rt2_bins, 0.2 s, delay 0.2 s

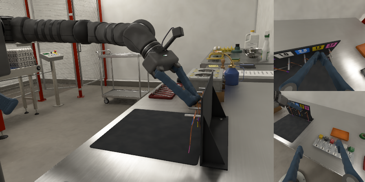R 495 -332 193, 74 18 -65, 37 -92 17, 124. L 825 -56 132, 62 -41 -67, -55 -83 0, 0. Camera 805 -610 299, -22 95 -25, 98 21 -5

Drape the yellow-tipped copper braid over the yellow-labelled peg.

0 128 128 128 128 128 128 0 128 128 128 128 128 128 216
